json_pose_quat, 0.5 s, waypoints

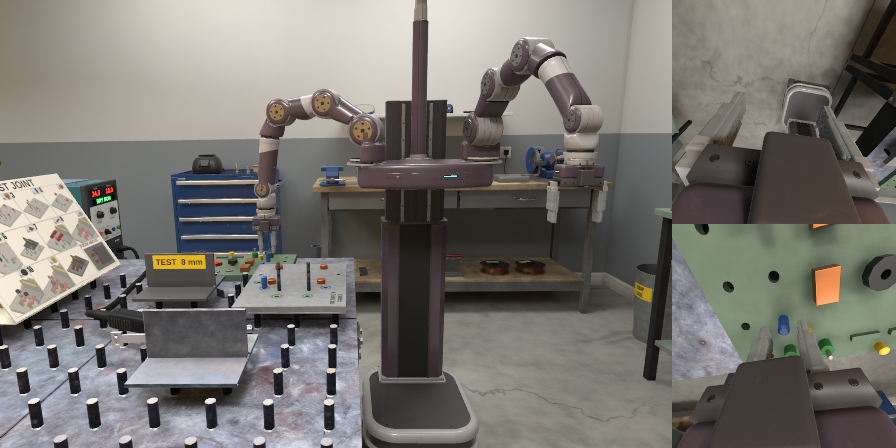R -30 -548 69, -1 -1 -100, 0 -100 1, 34. L 509 283 279, 0 0 -100, 0 -100 0, 94. Base. Camera 1580 -249 481, -98 -3 -19, -3 100 -2
{"right": {"position": [-0.030, -0.548, 0.069], "rotation": [0.005, 1.000, -0.001, -0.003], "gripper": 0.034}, "left": {"position": [0.509, 0.283, 0.279], "rotation": [0.000, -1.000, 0.000, 0.001], "gripper": 0.094}, "base": [0.000, 0.000, 0.000]}

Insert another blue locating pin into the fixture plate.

{"right": {"position": [-0.029, -0.547, 0.050], "rotation": [0.000, 1.000, 0.000, 0.000]}}
